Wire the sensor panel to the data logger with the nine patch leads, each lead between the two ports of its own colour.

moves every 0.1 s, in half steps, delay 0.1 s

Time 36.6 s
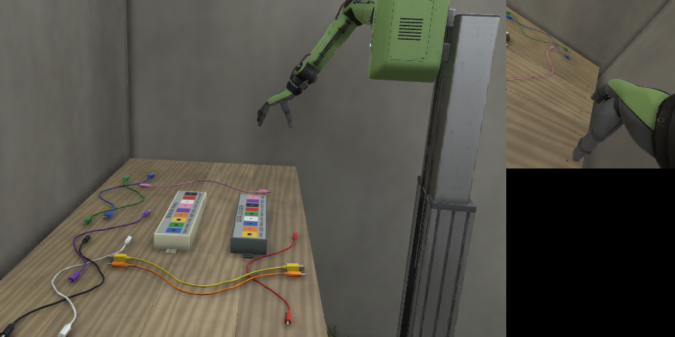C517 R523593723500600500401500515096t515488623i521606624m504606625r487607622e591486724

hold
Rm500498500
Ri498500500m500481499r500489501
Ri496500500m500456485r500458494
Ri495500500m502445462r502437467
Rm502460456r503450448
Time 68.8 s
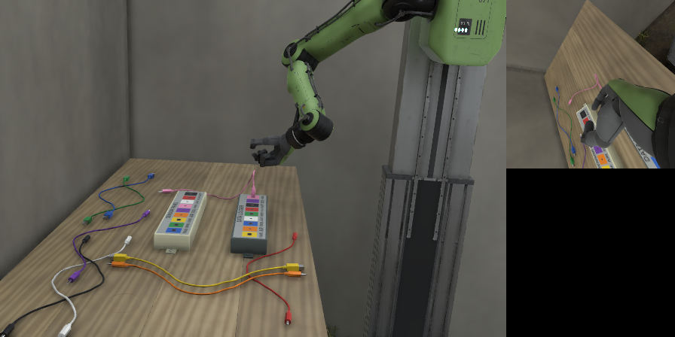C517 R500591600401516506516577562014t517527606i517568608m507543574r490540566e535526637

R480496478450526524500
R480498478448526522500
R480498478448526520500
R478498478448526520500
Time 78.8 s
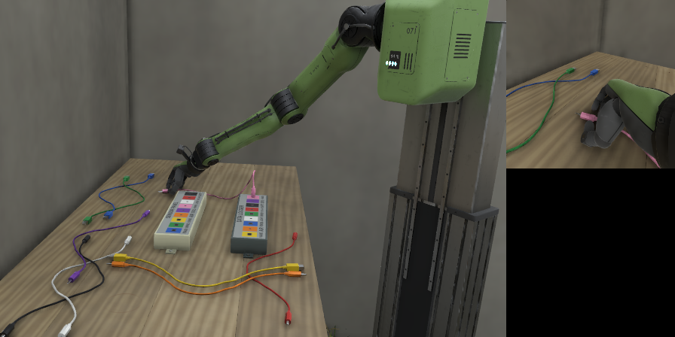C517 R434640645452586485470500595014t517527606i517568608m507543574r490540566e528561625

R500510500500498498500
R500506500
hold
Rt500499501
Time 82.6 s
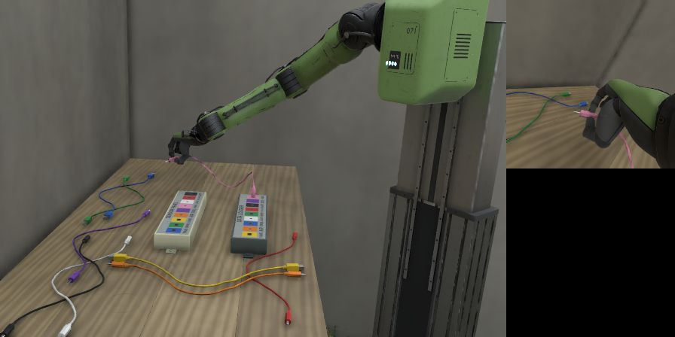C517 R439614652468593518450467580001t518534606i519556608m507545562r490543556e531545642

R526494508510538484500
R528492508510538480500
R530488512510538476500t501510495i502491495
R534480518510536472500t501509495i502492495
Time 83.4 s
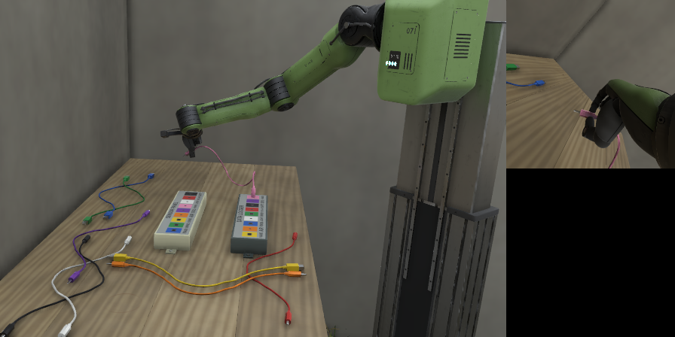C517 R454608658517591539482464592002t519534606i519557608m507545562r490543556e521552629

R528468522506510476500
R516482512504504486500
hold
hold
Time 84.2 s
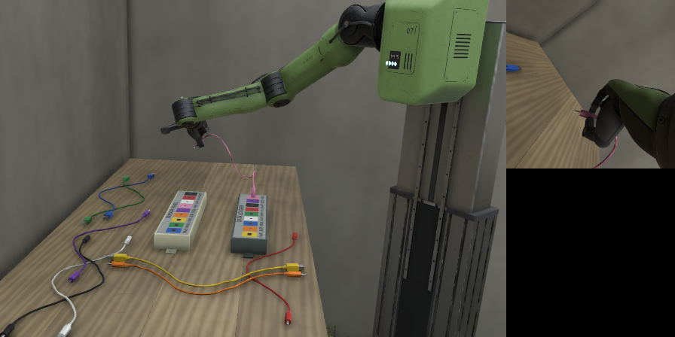C517 R461601663536584541482463591002t519534606i519557608m507545562r490543556e519549629

B498500512
B495500525
B492500538
R500498496 B490500548
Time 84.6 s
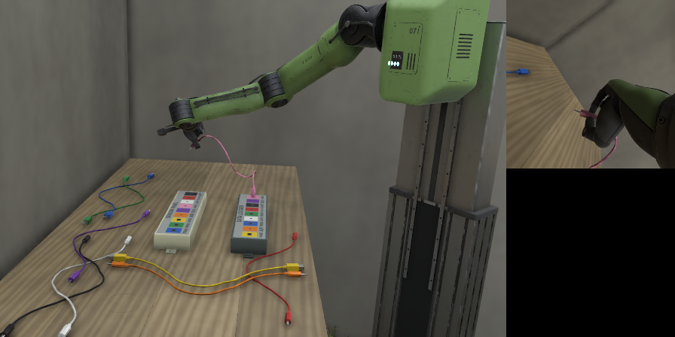C517 R457601656534584543478463590002t519534606i519557608m507545562r490543556e518549627

B488499558
B486499566
R500500498 B485499571
B485499573
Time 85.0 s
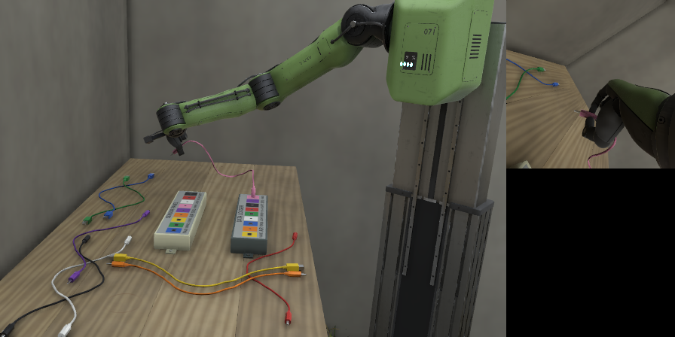C517 R445601630525584548462463585002t519534606i519557608m507545562r490543556e511549614

B485499575
B485499575
B485499571
B486499565
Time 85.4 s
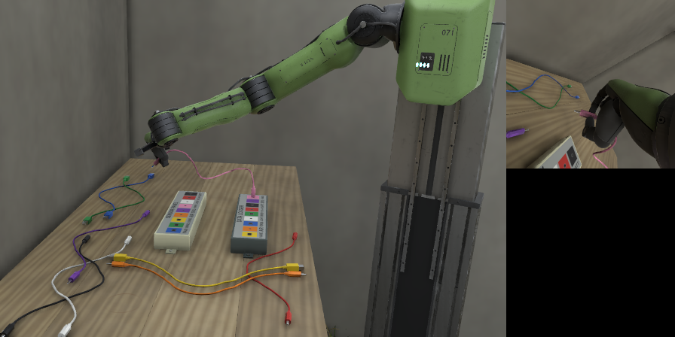C517 R437601595514584552444463574002t519534606i519557608m507545562r490543556e505549594

B488499557
B490499547
R500500500 B493499536
B495500524
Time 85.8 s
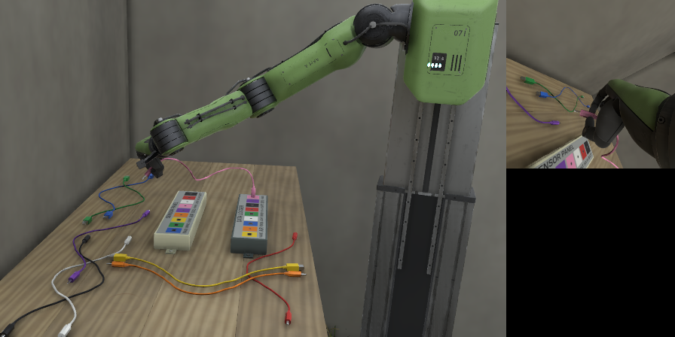C517 R437600570505584554432463564002t519534606i519557608m507545562r490543556e504549579

B498500512
R498502502
hold
R500500500
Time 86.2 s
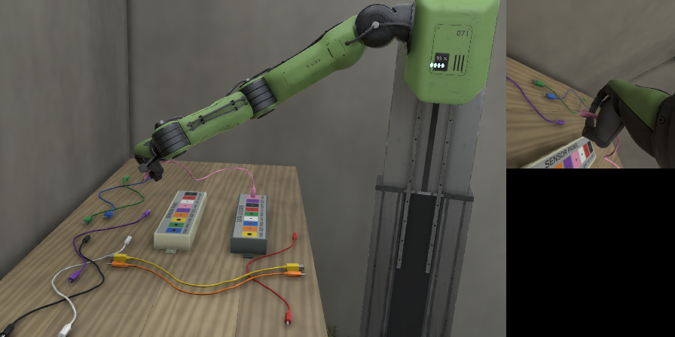C517 R437601566503584554430463561002t519534606i519557608m507545562r490543556e504549575

hold
hold
R504498506506500490500
R508498514510498480500
R510500520514498472500
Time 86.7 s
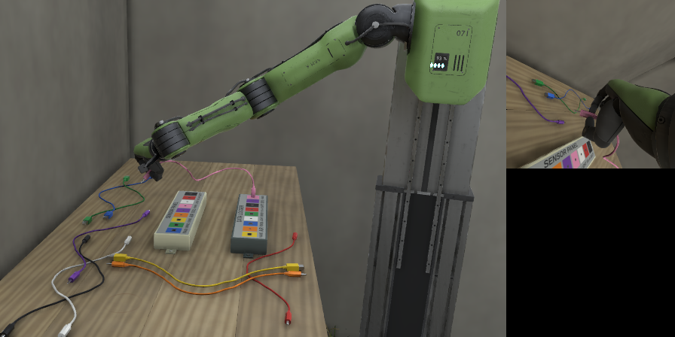C517 R438600566505583556429464561002t519534606i519557608m507545562r490543556e504549575

R514500524516500464500
R516498526516500460500
R516498526516498460500
R514498528514498460500
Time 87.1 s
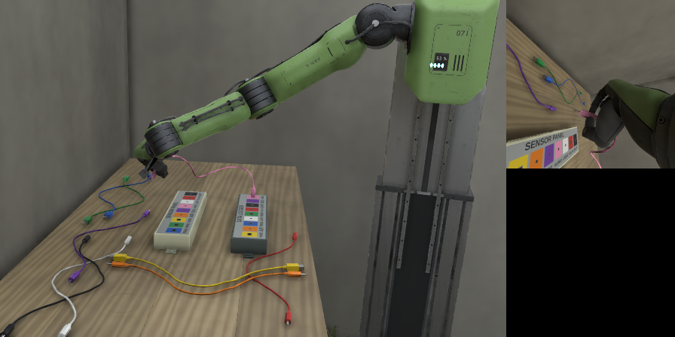C517 R441600571525572564421477557002t519534606i519557608m507545562r490543556e504549572

R516500528512498460500
R516500526510498460500
R516502526508498460500
R516504526508498460500
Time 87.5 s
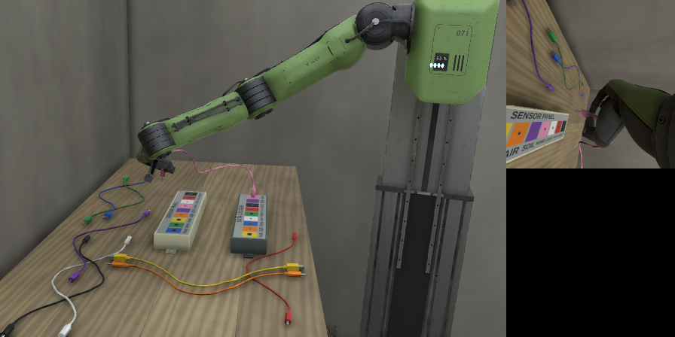C517 R445600578544556571416497554002t519534606i519557608m507545562r490543556e503548569

R518508526506496462500
R514518518502492470500
R508528512500488480500
R504530506498488490500
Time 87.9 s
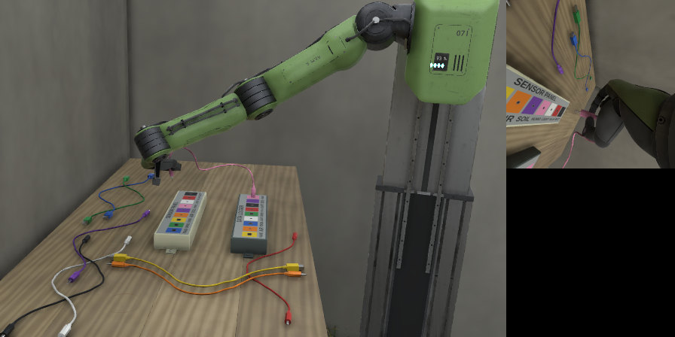C517 R449601583555539574416519552002t519534606i519557608m507545562r490543556e503549567

R502528502498492498500
R500516500498496500500
hold
R500500498
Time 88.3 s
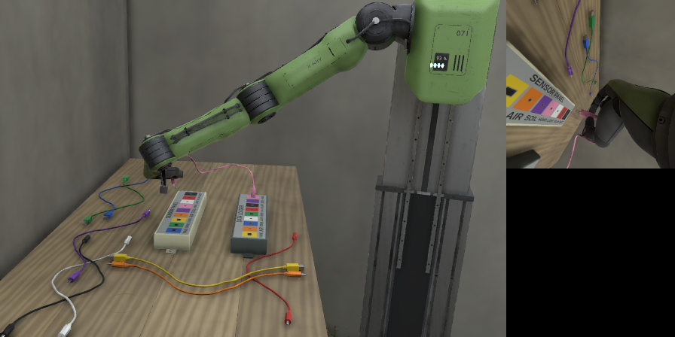C517 R450607584551538577414523546002t519534606i519557608m507545562r490543556e505551567

hold
hold
hold
R500492500500502500500
R500484500502504500500
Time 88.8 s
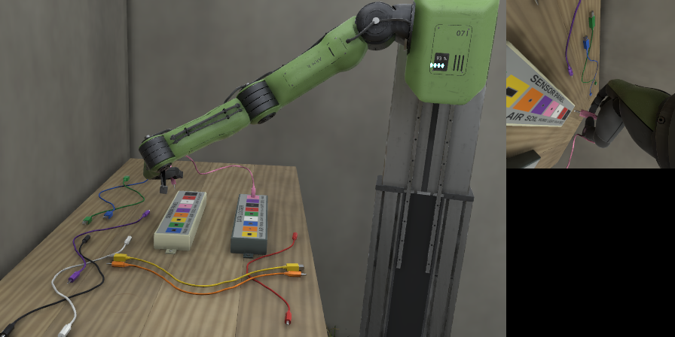C517 R450607584552538577414523546002t519534606i519557608m507545562r490543556e505551567

R500476500502506500500
R502470500504510500500
R502460500504512500500
R500458500504512500500
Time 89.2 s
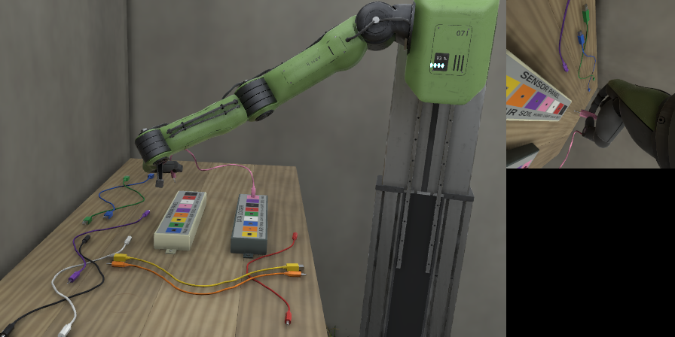C517 R450601584556536575417522552002t519534606i519557608m507545562r490543556e503549566

R500486500502504500500
R502516502500496500500
R502520500
R500506500500498500500
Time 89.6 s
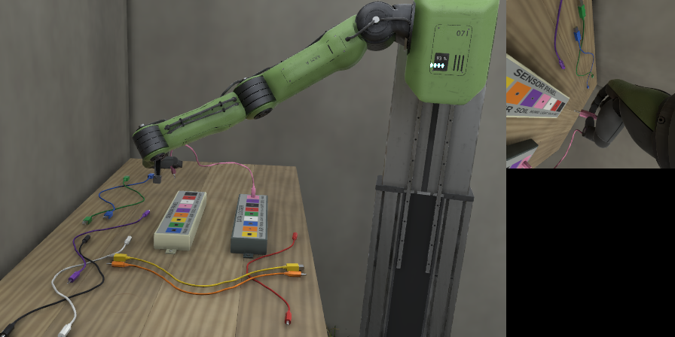C517 R450599584557536574418522553002t519534606i519557608m507545562r490543556e503548566

hold
hold
hold
R500500498 B499500502
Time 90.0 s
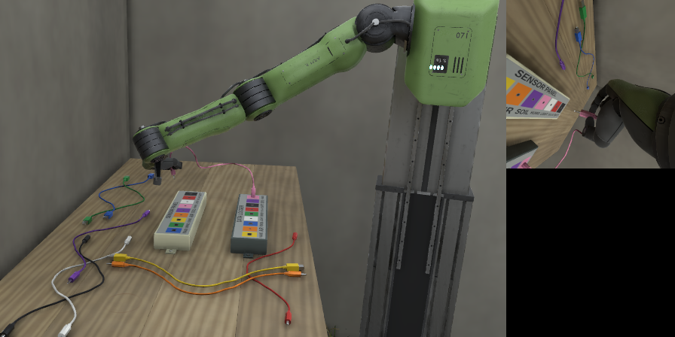C517 R450600584557535574418522553002t519534606i519557608m507545562r490543556e503549567

B493500511
B482500527
B471499545
R504498504 B463498557
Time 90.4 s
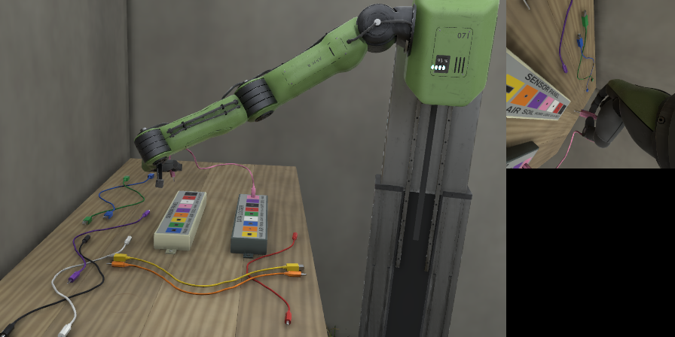C517 R450600579553535577415522548002t519534606i519557608m507545562r490543556e504549566

R504498502 B459498563
B458498562
B462498557
Rt502508497i501491495 B470499546
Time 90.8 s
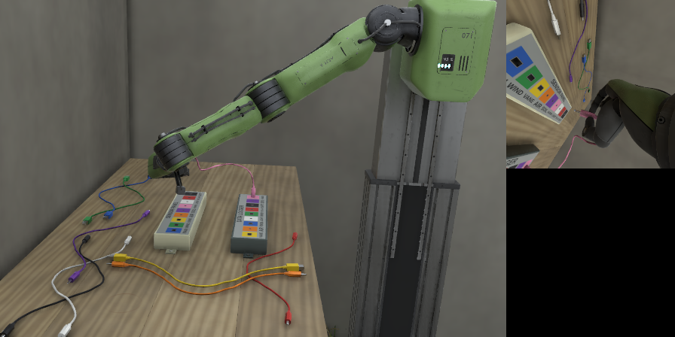C517 R456600565537536586408522531002t519534606i519557608m507545562r490543556e510549562

B481499530
B492500513
R498500498
hold
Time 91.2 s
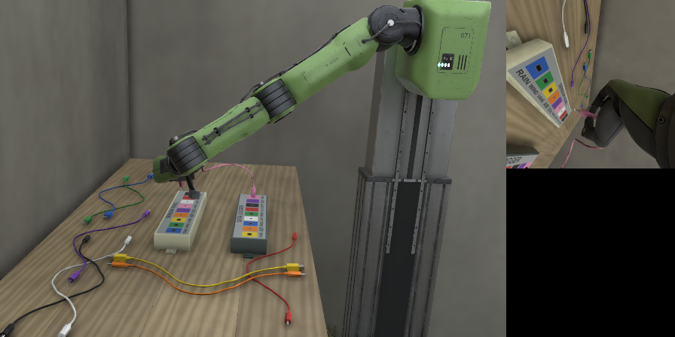C517 R458600559531536588405522524002t520534607i519556608m507545562r490543556e514549560

hold
hold
hold
hold
